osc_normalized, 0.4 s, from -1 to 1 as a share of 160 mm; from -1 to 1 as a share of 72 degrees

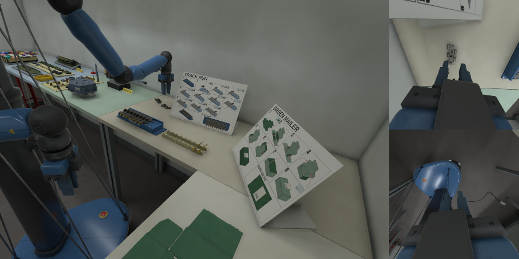R 183 -219 88, 0 0 -100, 0 -100 0, 18. L 438 595 120, 2 1 -100, -76 -65 -2, 28. Base. Camera 468 -653 547, 13 86 -49, 99 -10 9

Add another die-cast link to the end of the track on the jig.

[0.000, 0.000, 0.000, 0.000, 0.000, 0.000, 0.61, -0.016, 0.103, -0.289, -0.015, 0.012, 0.046, 0.39, 0.000, 0.000, 0.000]
